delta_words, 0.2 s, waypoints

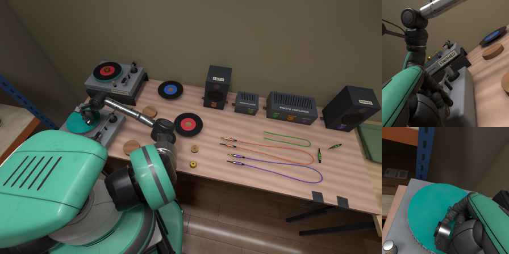R -548 818 569, -19 94 -28, -83 -1 55, 10, tips 15 29 124, 15 64 125, 6 44 72, -10 40 63, -21 40 57. L -461 829 437, 8 82 56, -12 57 -81, 0, tips 21 -44 80, 18 -48 125, 6 -44 75, -10 -40 66, -22 -39 60. Base. Camera 913, 1 84 55, 100 -1 0

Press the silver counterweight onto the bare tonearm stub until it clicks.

R right 1 up 3 away 1 tipaway 0 close 10t502521493i503480493m500500498r500500498l501500498 L right 0t500500500i500500500m500500500r500500500l500500500 B500500500
